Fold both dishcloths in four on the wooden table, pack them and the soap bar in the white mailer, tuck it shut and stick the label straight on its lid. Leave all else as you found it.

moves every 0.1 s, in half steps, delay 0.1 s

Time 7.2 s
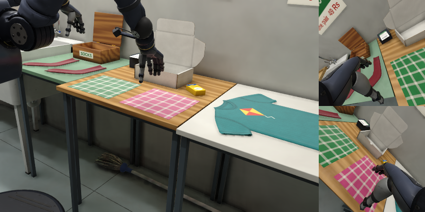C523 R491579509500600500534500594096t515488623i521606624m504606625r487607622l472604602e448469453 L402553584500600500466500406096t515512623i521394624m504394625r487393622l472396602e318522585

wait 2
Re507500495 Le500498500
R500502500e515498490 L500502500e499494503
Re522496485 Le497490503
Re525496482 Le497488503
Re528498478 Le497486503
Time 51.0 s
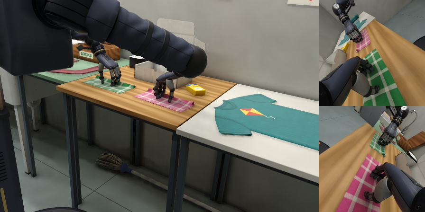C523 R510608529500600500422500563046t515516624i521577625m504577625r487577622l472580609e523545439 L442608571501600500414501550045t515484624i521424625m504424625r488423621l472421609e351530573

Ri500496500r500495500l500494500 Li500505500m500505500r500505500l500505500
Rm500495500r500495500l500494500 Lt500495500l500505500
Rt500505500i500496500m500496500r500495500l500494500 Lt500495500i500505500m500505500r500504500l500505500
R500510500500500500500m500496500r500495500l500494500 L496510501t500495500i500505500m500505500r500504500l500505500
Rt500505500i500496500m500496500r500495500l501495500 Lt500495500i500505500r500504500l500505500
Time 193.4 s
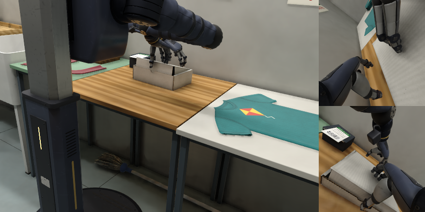C523 R502585591505600507557492581089t514487623i522596625m503587625r485581624l472586609e548539516 L525591626514597520413502550078t515498624i523407626m506403625r490460566l479461560e429541596

R497520499484504513500 L466434522500488489500t500485500i500510500m500512500e437488531
R498516501487502511500 L436448528501476480500t500487500i500511500m500512500
R498510501 L410464533500470474500t500496500i500511500m500512500
R500502500496500501500 L400472535501468470500t500498500i500511500m500510500
R506478498 L397478539501466470500t500499500i500505500m500505500
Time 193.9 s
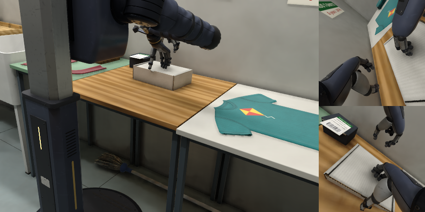C523 R501589590495600495560507580089t514487623i521598625m503585625r485580624l472586609e547539517 L511574634524594525407515534043t515481624i524422626m506423625r490460566l479461560e401542604

R516450496 L400480535501466470500t500498500i500504500m500503500
R533440491497500503500 L404488525501464470500t500495499i500503499m500503499
R552452484495502509500t500501500 L410498512502462467500t500499500i500502500m500501500
R577470476493502514500e546476447 L428506503501460465500t500495499i500503499m500502499r500500499
R596486471490500517500 L444512494502458462500t500501500i500499500m500499500r500501500
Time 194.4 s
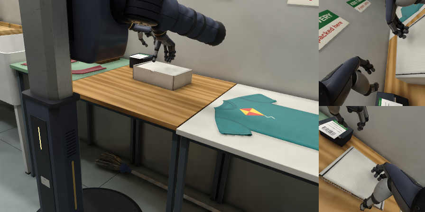C523 R509578587491599491560513579088t515488623i522597625m503585625r485580624l472586609e555533510 L486571641541583537410543502034t515477624i524428625m506429625r490460566l479461560e369549596

R604492470490502517500 L453516491502458461500i500499500
R600494471490502517500 L454518488502460462500m500499501
R599492472490502517500 L453522489502458462500
R598494470490502517500 L449526490502454461500r500499500
R569496479492500512500 L451532489502452462500
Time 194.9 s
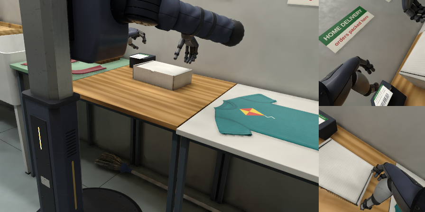C523 R533576580476596482558528576087t515488623i522597625m503585625r485580624l472586609e563531495 L475573639550568554432569476035t515478624i524428625m506428625r490460566l479461560e363572574

R529498491 L458538491501454465500
R504500499500500500500 L469550493500462472500
L478560494501472480500
L487564494500480485500
L495562493501484487500
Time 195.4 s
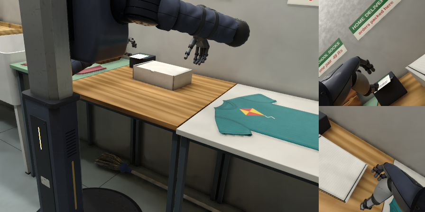C523 R542575577471593479557534575087t514488623i522597625m503585625r485580624l472586609e565531491 L464582637546553571466585459035t515478624i524428625m506428625r490460566l479461560e384594533

L500544496501488491500
hold
L500502500
hold
hold
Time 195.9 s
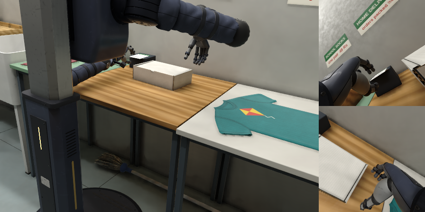C523 R542576577471594479557534575087t514488623i522597625m503585625r485580624l472586609e565531491 L464591636543549575476587457035t515478624i524428625m506428625r490460566l479461560e394594523

hold
hold
L502498499
hold
hold
hold
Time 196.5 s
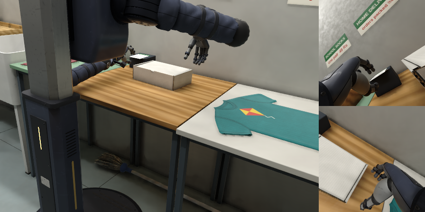C523 R541575577471594479557534575087t514488623i522597625m503585625r485580624l472586609e565531491 L464591636543550575475587457035t515478624i524428625m506428625r490460566l479461560e394594523

Rt501513502i499493500m501494501r502491498l500492500 L506500510
Rt501518502i499488500m501488501l500487500 L513500523
Rt500517501i500488500m501488500r502491498l501488500 L516502530
Rt500512500i500489500m500493500l501495500 L516502530
Rt500511500i500488500m500495500l500497500 L516500530498502501500
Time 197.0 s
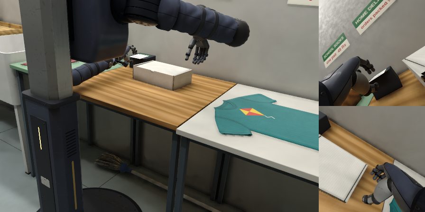C523 R542576577471594480557534575058t515506624i521585625m504573625r487571622l472574609e565531491 L467591641543550575475587457035t515478624i524428625m506428625r490460566l479461560e397594527

Rt500512500i500488500 L515500526
Rt500512500i500493500 L508500516
Rt500511500i500494500
Rt500504499m500498499
Rt501512498i500491499m500496499
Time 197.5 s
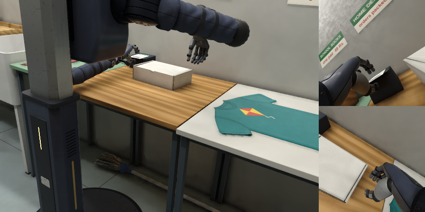C523 R542576577471594479557534575033t515522624i521571626m504570625r487570621l472572609e565531491 L469591646544550575475587457035t515478624i524428625m506428625r490460566l479461560e399594533

Rt500503500i500498500m500499500
Rt500509499i500496499m500499500
Rt499496501i500504500m500502500
Rm500502500 L498500501
hold
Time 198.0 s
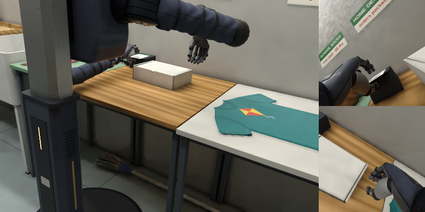C523 R542576577471594479557534575024t515528624i521567625m504568625r487570621l472572609e565531491 L469591646544550575475586457035t515478624i524428625m506428625r490460566l479461560e399594533

hold
hold
Lt500496500i500504500m500505500
hold
Li500505500m500505500
Lt500497500i500505500m500505500
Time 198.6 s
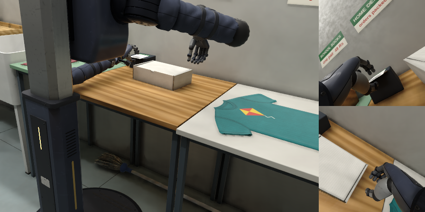C523 R542576577471594479557534575030t515524624i521570625m504569625r487570621l472572609e565531491 L469591646544550575475586457027t516474624i524432625m506433625r490460566l479461560e399594533

Li500505500m500505500
Lt499497500i500505500m500505500
Lt499497500i500505500m500505500
Lt500497500i500505500m500505500
Lt500497500i500505500m500505500
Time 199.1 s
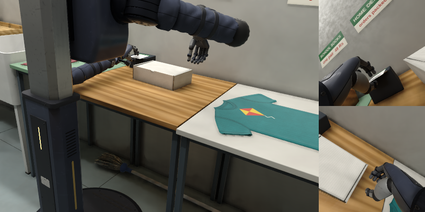C523 R541576577471594479557534575030t515524624i521570625m504569625r487570621l472572609e565531491 L469591646544550575475586457017t515471624i524439625m506440626r490460566l479461560e399594533

Lt500496500i500505500m500506500
Li500505500m500506500
Lt500496501i500505500m500506500
Lt500496501i500505500
Lt500495500i500504500
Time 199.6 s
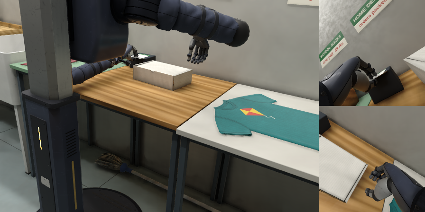C523 R541576577471594479557534575030t515524624i521570625m504569625r487570621l472572609e565531491 L469591646544550575475586457004t515466625i524446626m506448626r490460566l479461560e399594533

Lt500493499
Lt500495498i499502499m500504498
Lt501489496i498505497m499507496r500500498l500499498
Lt502484494i498508496m499510494r500500497l501500497
Lt502484494l501499497
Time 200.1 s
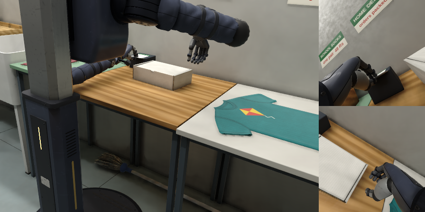C523 R542576577471594480557534575030t515524624i521570625m504569625r487570621l472572609e565531491 L469591646544550575475587457000t515462624i523449625m506449626r490460565l478461558e399594533

L500502500500500500500r500500497l501499498
Lm499510495r500500497l501500498
Ll500500498
Lr500500497l500500498
Ll500500498
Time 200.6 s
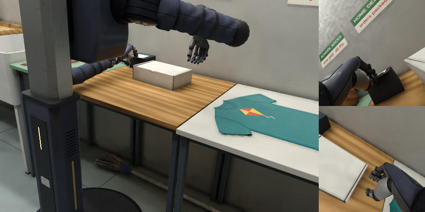C523 R541575577471594480557534575030t515524624i521570625m504569625r487570621l472572609e565531491 L469591646544549575475587457000t515461624i524449625m506449625r490460560l479460554e399594533

hold
Lr500499497l500499498
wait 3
Lm499510494r499499499l500499499
hold
L500500500
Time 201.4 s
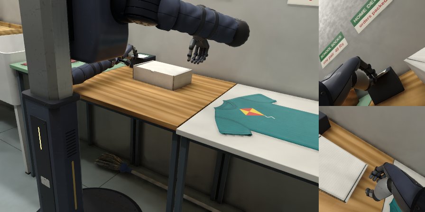C523 R541575577471594480557534575030t515524624i521570625m504569625r487570621l472572609e565531491 L469591646544549575475587457000t515461624i524449625m506449625r490459557l478459552e399594533

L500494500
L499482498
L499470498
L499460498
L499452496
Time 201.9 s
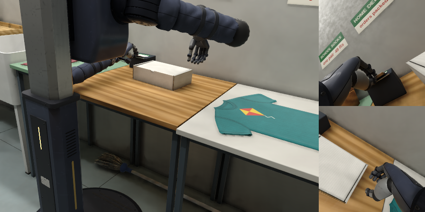C523 R542576577471594479557534575030t515524624i521570625m504569625r487570621l472572609e565531491 L469586646544550575475587457000t515461623i524450625m506450625r490458556l478458551e398594534

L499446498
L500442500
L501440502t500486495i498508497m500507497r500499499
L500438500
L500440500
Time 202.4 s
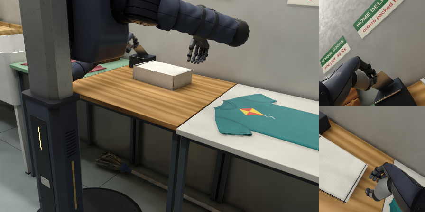C523 R542576577471594479557534575030t515524624i521570625m504569625r487570621l472572609e565531491 L469571646544550575475587457000t516461624i524450625m506451624r490458556l478458551e398594539

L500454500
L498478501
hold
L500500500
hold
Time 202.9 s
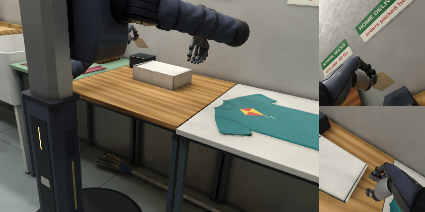C523 R542576577471594479557534575030t515524624i521570625m504569625r487570621l472572609e565531491 L469564646544550575475587457000t516461624i524450625m507452625r490457556l478458551e398593541

L513500484
L534500456500504500500
L551500434500506500500e522504457
L557500428t498485494i497507497e517504461
L558502430500504500500e512502465
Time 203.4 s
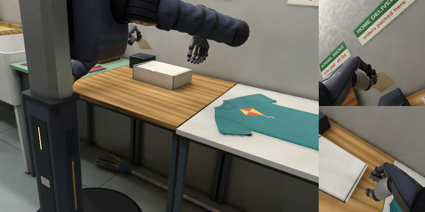C523 R541576577471594479557534575030t515524624i521570625m504569625r487570621l472572609e565531491 L475564638546550574474587457000t516461624i524450625m507452625r490457556l478458551e401594535

L557502432500506500500e510500470
L557500432500506500500e507500474
R500500500 L556500430500506500500e506500478
L556500430500506500500e506500483
L556502430500506500500e504500488
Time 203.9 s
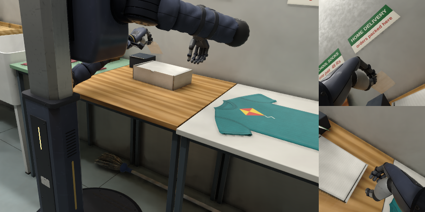C523 R542575577471594479557534575030t515524624i521570625m504569625r487570621l472572609e565531491 L491564619549550572472587459000t516461624i523450625m507452624r490457556l478458551e405594527

L556502430500506500500e503500497
L556502430500506500500e502500506
L548508442500506500500e499500513
L530522462e491502514
L513532478e482502514
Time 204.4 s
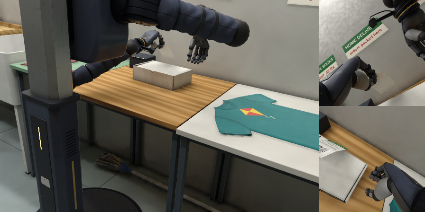C523 R542575577471594479557534575030t515524624i521570625m504569625r487570621l472572609e565531491 L506565601552550569470587460000t516461624i523450625m507452624r490457556l478458551e406594526

L499534486e474504515
L491532488e468502517
L488530485e465502520
L486528482t498486495i499507497e465500520
L486530482e466500522
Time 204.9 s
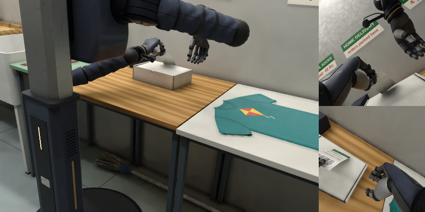C523 R542575577471594480557534575030t515524624i521570625m504569625r487570621l472572609e565531491 L506574595552550569470587460000t516461624i523450625m507452624r490457556l478458551e397594532

L487530484e469498525
L488530485e470498527
L490532487e475496529
L491532488e478496530
L493524492e484496524
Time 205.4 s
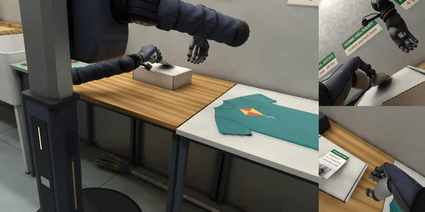C523 R542575577471594479557534575030t515524624i521570625m504569625r487570621l472572609e565531491 L502582591552550569470587460000t516462624i524450625m507452625r490457556l478458551e390593539

L497512497
hold
hold
hold
R478506521e492496524 L500500500499500498500
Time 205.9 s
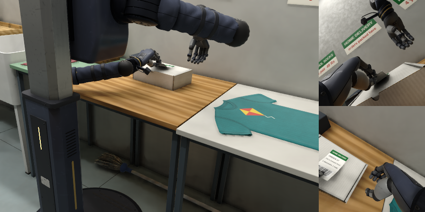C523 R542575577471594480557534575030t515524624i521570625m504569625r487570621l472572609e565531491 L502585590552550569470587460000t516462624i524450625m507452625r490457556l478458551e389593540

R457510543 L499502498
R445512552 L498504501499500498500
R447512551 L496504501
R448514548 L498502501497500499500
R448514548500502500500 L499502498497500499500
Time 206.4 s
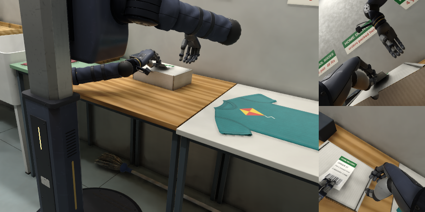C523 R531578587471593479557534575030t515524624i521570625m504569625r487570621l472572609e560532502 L501586590553550569471587460000t516462624i524450625m507452625r490457556l478458551e388593540

R449512546 L499502498499500498500
R450510541
R449508540
R450508537e467496541 Lt497485495i498506498m499506497
R455512533
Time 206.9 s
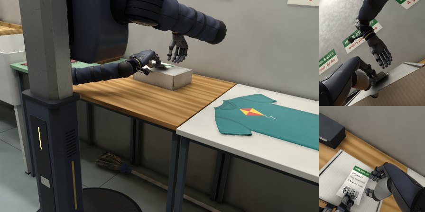C523 R518581599471593479557535574030t515524624i521570625m504569625r487570621l472572609e550534516 L501586590553550568472587459000t516462624i524450625m507452625r490457556l478458551e388593540

R462516528
R474520517
R490522506
R497524499
R499524498
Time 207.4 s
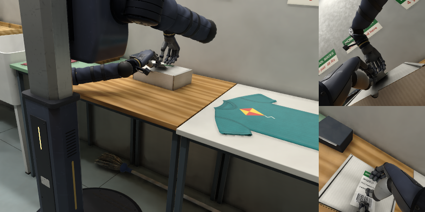C523 R509586605471593479557534574030t515524624i521570625m504569625r487570621l472572609e544535522 L501586590553550568472587459000t515461624i524450625m507451625r490457556l478458551e388593540

R499516498
hold
Ri500501501m500502501
L501500502
Rm500503502
